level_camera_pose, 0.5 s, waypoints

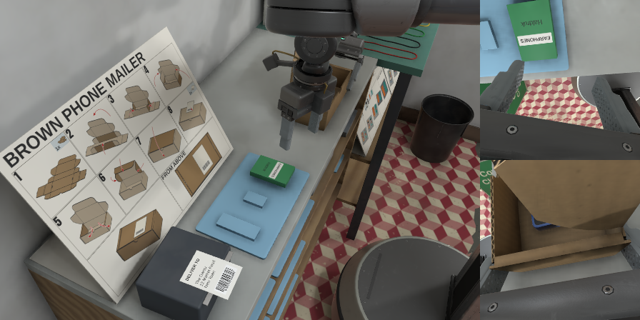R 250 650 976, -33 68 -65, -89 0 45, 105. L 133 569 659, -4 100 -6, 72 7 69, 77. Base. Camera 1524, 2 70 72, 100 -2 0
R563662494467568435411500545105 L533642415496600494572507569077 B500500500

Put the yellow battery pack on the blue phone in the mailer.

R563662494467568435411500545097 L528644406496600492544509589080
